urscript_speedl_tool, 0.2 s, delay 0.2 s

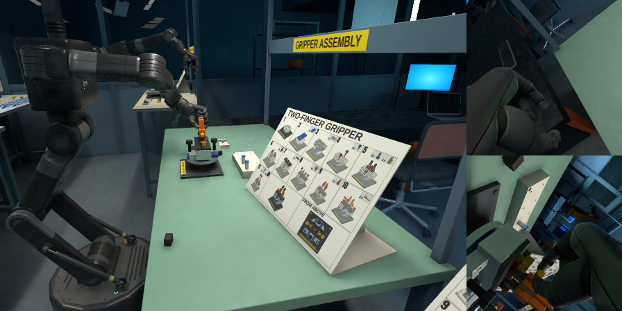R -135 278 1063, 19 21 -96, 94 26 24, 1, tips 15 36 124, 16 58 125, 6 46 62, -10 42 56, -22 42 51. L -240 103 1623, 0 100 1, -98 0 -20, 17, tips 15 -24 124, 16 -69 126, 7 -43 74, -10 -40 66, -21 -39 60. Base. Camera 429, 0 35 94, 100 0 0

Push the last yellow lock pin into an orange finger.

speedl(in_tool([-0.001, 0.002, 0.004, 0.00, 0.00, 0.00]), a=5) # right
rq_move(255) # right
set_thumb([0.000, 0.000, 0.000]) # right
set_index([0.000, 0.000, 0.000]) # right
set_middle([0.000, 0.000, 0.000]) # right
set_ring([0.000, 0.000, 0.000]) # right
set_little([0.000, 0.000, 0.000]) # right
speedl(in_tool([0.000, 0.000, 0.000, 0.00, 0.00, 0.00]), a=5) # left
rq_move(211) # left
set_thumb([0.000, 0.000, 0.000]) # left
set_index([0.000, 0.000, 0.000]) # left
set_middle([0.000, 0.000, 0.000]) # left
set_ring([0.000, 0.000, 0.000]) # left
set_little([0.000, 0.000, 0.000]) # left
set_base([0.000, 0.000, 0.00])
